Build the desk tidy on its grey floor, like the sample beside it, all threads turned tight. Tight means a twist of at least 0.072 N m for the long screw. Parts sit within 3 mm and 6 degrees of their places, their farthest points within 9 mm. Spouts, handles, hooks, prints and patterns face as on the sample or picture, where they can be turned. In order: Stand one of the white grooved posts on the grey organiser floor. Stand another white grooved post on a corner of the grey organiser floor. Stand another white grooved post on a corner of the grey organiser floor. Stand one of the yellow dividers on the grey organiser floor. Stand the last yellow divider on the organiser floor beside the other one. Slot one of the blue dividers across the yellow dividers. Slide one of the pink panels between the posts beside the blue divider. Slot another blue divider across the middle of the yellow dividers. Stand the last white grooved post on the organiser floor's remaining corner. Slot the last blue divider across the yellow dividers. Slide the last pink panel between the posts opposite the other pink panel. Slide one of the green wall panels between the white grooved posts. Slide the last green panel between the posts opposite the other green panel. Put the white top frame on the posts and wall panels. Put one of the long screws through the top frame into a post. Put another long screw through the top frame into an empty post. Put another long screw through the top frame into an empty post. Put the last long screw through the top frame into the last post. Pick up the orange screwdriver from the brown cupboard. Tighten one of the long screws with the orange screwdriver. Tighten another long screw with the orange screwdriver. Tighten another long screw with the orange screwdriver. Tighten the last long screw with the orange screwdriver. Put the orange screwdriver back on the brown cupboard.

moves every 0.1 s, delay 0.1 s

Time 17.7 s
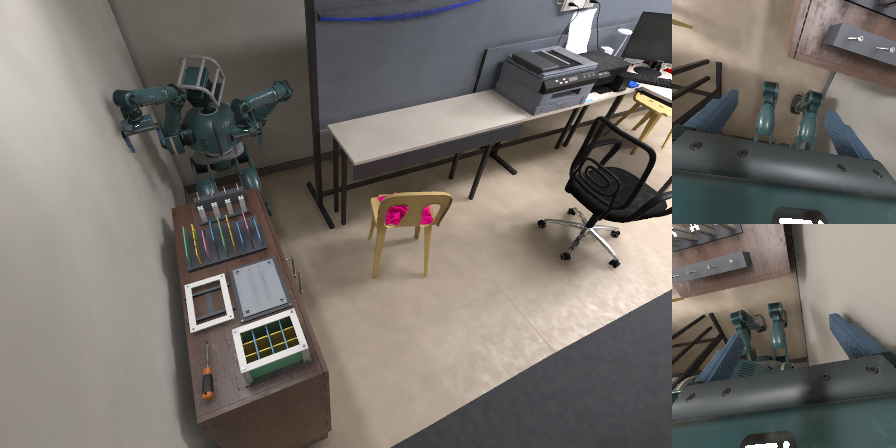C546 R303716565503600503408504460110e316692631 L396746604500600500409501459110e433704668

hold
R501503498 L500500500
R505508496
R511518492
R518528488e511507498
R523535485e508505498
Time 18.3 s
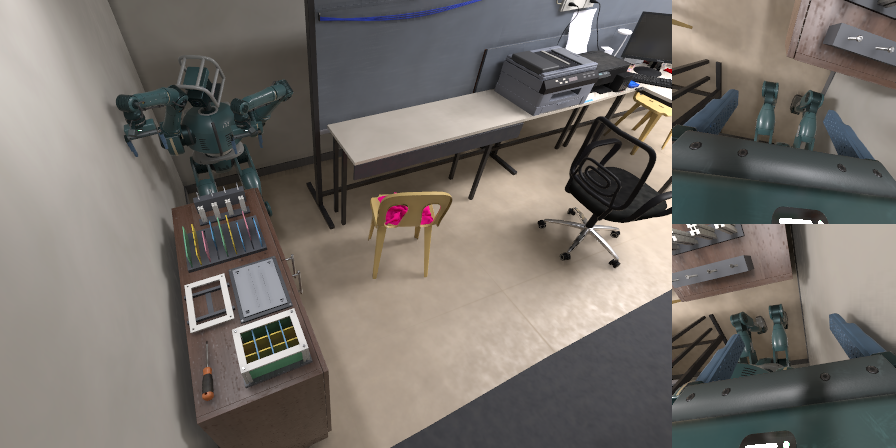C546 R306721562503600503408504460109e318693631 L396746604500600500409501459110e434704668

R525538484e504503497
R525539483e503503494
R525540483e503505491
R525538483e502506489
R524536484500500500500e503507487
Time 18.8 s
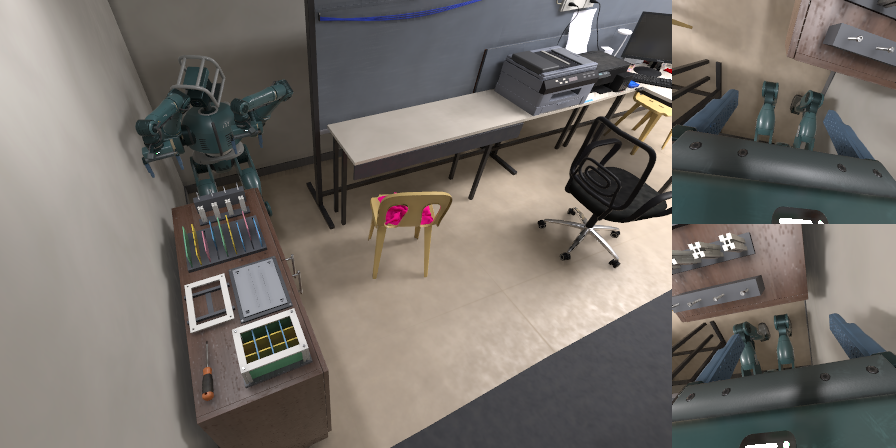C546 R320742553503600503408504460109e321696628 L396746604500600500409501459110e434704668

R519528487e504507489
R512519492e504506493
R506510496e503503497
hold
hold
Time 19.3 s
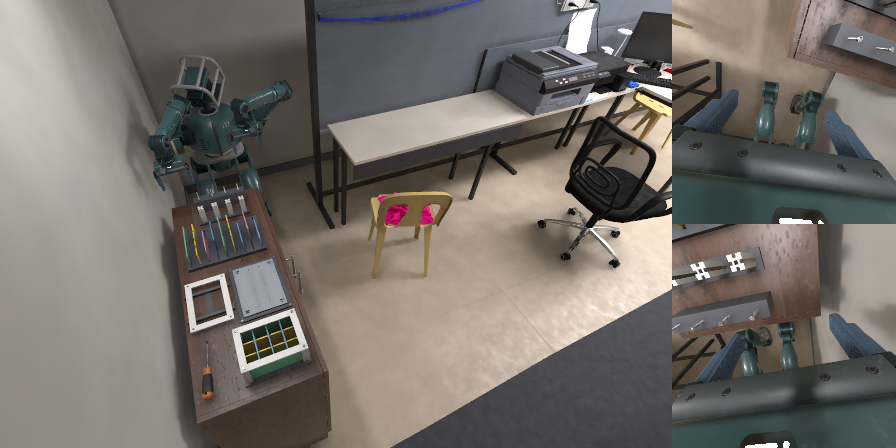C546 R327753548503600503408504460109e323699623 L396746604500600500409501459110e433704668

hold
R500498500 L500499500
R500495500e500495500 L500495500e500495500
R500490500e500490500 L500490500e500490500
R500485500e500485500 L500486500e500485500
R500482500e500482500 L500482500e500482500
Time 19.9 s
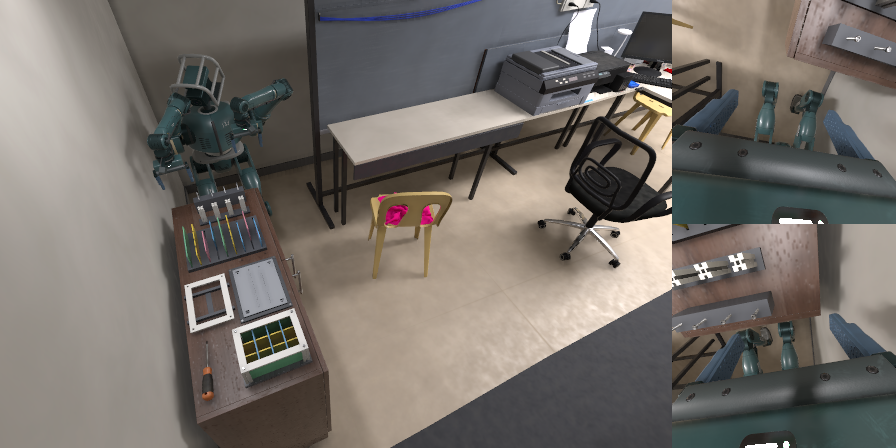C546 R327751548503600503408504460109e323697623 L396743604500600500409501459110e433702668

R500478500e500479500 L500477500e499479500
R500474500e499478500 L500474500e499478500
R500474500e499478500 L500475500e499478500
R500478500e500479500 L500478500e500479500
R500480500e500479500 L500480500e500479500
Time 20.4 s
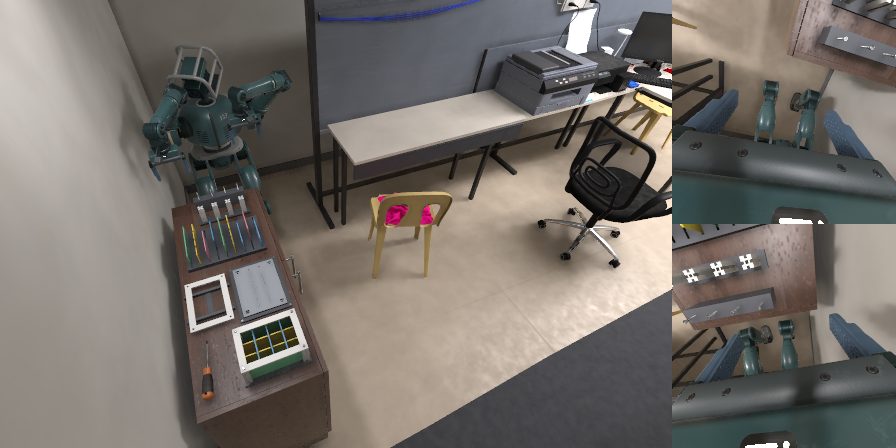C546 R327738548503600503408504460109e323686623 L396731604500600500409500459110e433691668

R500480500e500479500 L500480500e500479500
R500479500e500479500 L500479500e500479500
R500478500e500479500 L500478500e500479500
R500480500e500479500 L500480500e500479500
R500480500e500479500 L500480500e500479500
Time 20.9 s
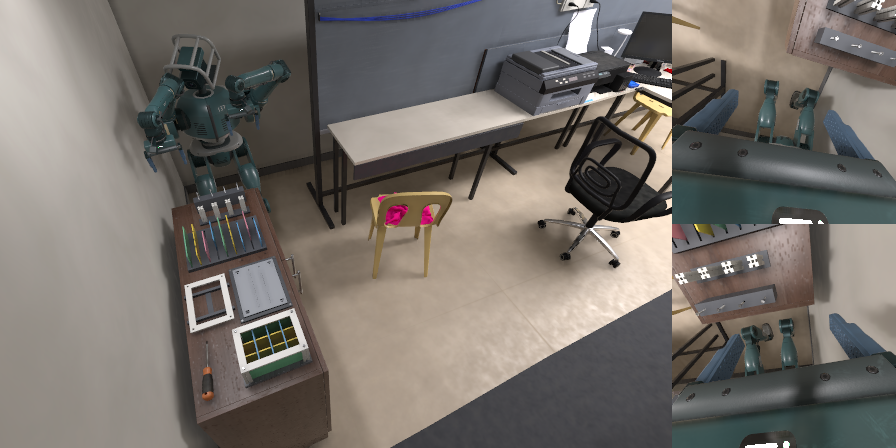C546 R327728548503600503408504460109e323674623 L396721604500600500409500459110e433679668

R500480500e500479500 L500480500e500480500
R500479500e500480500 L500479500e500480499
R500480500e500480500 L500480500e500480500
R500481500e501480500 L500481500e500480500
R500480500e501480500 L500480500e500479500
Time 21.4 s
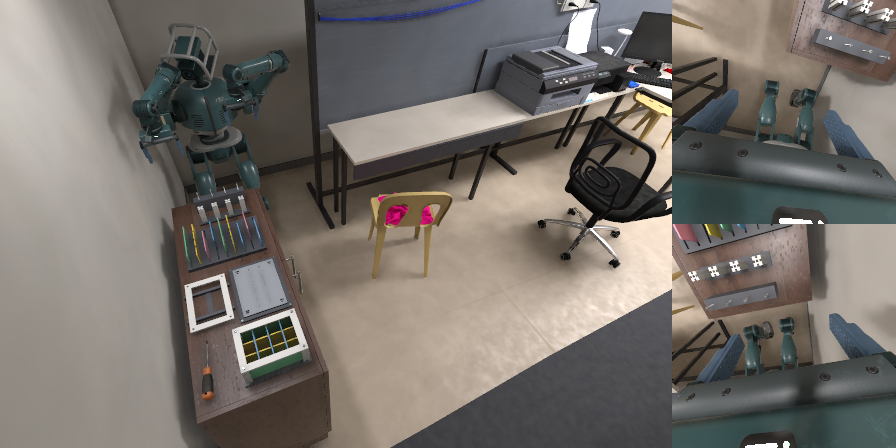C546 R327716548503600503408504460109e322663623 L396708604500600500409500459110e433668668

R500479500e500479500 L500480500e500479500
R500479500e500479500 L500479500e500479500
R500479500e500479500 L500479500e500479500
R500479500e500479500 L500479500e500479500
R500480500e500479500 L500480500e500479500
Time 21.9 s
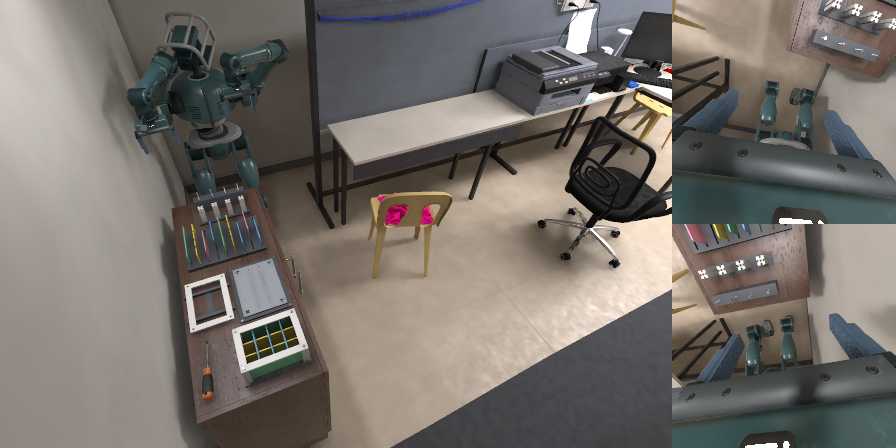C546 R327706548503600503408504460109e323652623 L396699604500600500409501459110e433657668

R500479500e500479500 L500479500e500479499
R500479500e500479500 L500479500e500479499
R500481500e500479500 L500481500e500480500
R500485500e501480500 L500485500e501481500
R500490500e501485500 L500490500e501485500
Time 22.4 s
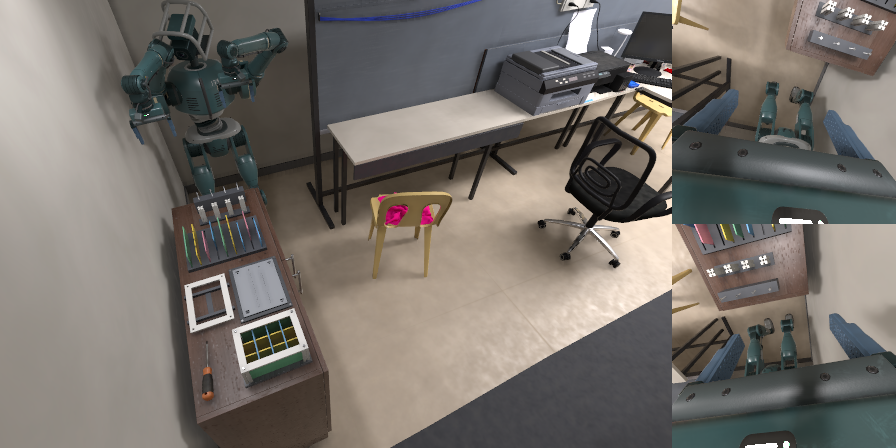C546 R327694548503600503408504460109e323641623 L396686604500600500409501459110e433646668

R500495500e501492500 L500495500e501493500
hold
hold
hold
hold
B501501500
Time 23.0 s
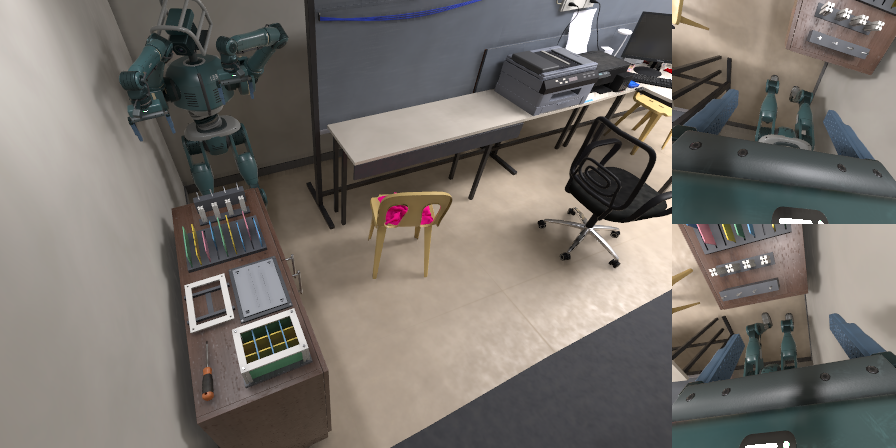C546 R327691548503600503408504460109e323637623 L396684604500600500409500459110e434642668

B503505500
B505511501
B508517501
B510522501
B512526501
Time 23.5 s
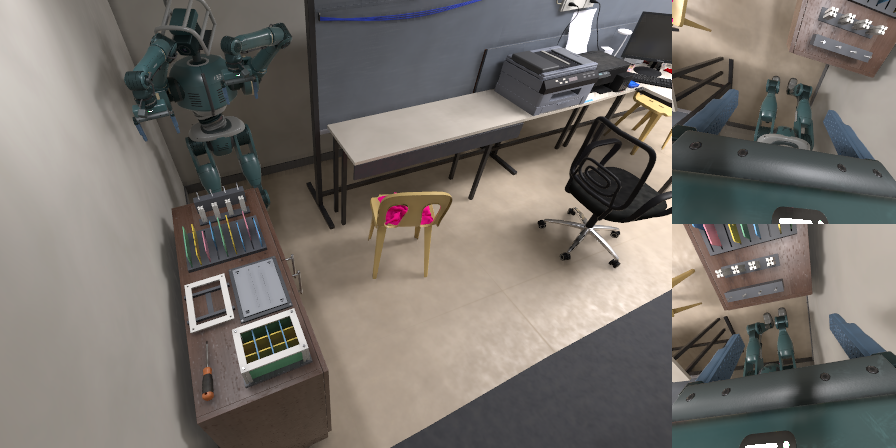C546 R332691548504600503409504460109e328637622 L401684604501600500409501459110e438642668

B514529502
B516532502
R501500500 B517535502
B518536502
B518536502
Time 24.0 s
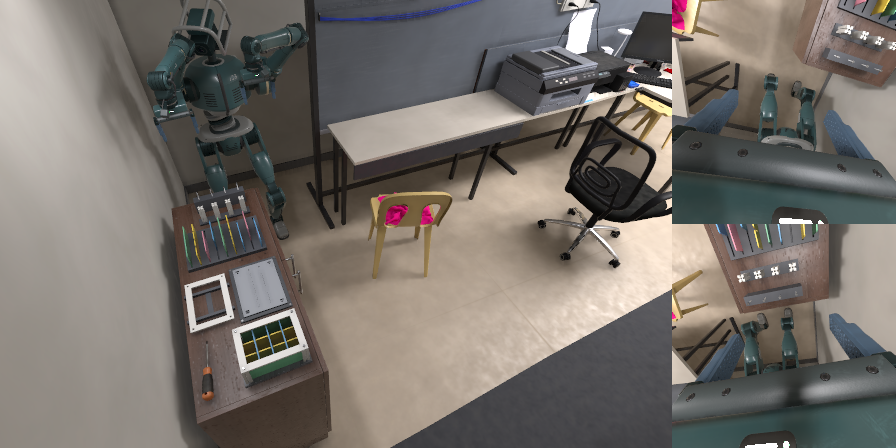C546 R353691548503600503409504459109e346637622 L422684604500600500409501458110e456642668

B518536502
B517536502
B516534502
B515531502
B513527501
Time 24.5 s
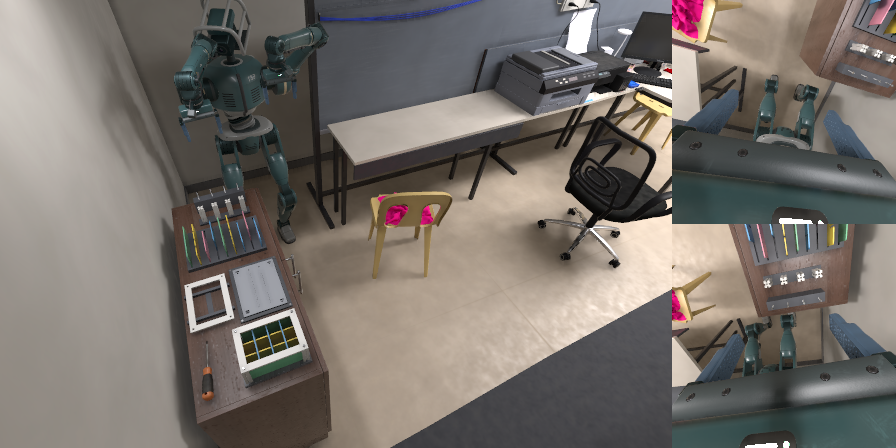C546 R375691547503600503409504458109e368637621 L444684604500600500410500457110e478642668

B511523501
B509518501
B507513501
B504508500
B502504500
